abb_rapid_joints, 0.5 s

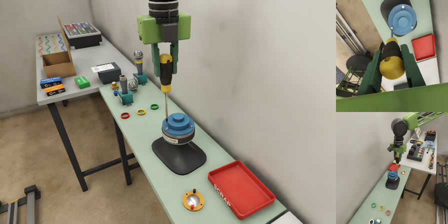R joints 5 38 75 0 68 132, 958 -82 305, 0 0 -100, 68 -74 0, 33. Torso joints 578. Base. Camera 504 -286 530, 75 33 -57, 39 -92 -2
MoveAbsJ [5.2,37.5,74.6,0.1,67.8,132.2], vmax, fine, tool0;
g_MoveTo 32.6;
Set_torso [578.3];
Set_base [0.0,0.0,0.0];

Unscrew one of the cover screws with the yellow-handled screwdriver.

MoveAbsJ [5.2,38.2,75.5,0.1,66.2,134.1], vmax, fine, tool0;
g_MoveTo 0.0;
